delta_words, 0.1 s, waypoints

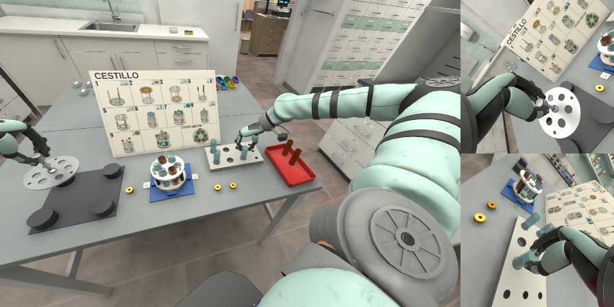R 96 417 443, 0 100 0, -99 0 13, 19, tips 13 23 105, 20 55 105, 6 54 105. L -396 295 240, 0 100 0, 13 0 -99, 11, tips 13 -26 104, 20 -50 105, 5 -50 105. Base. Camera 496, 7 71 70, 100 -9 0

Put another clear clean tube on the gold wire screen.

R up 30 close 15t500509498i499496499m499495498 L left 1 tipaway 0 close 11t501490497i499506498m500503499 B500499500
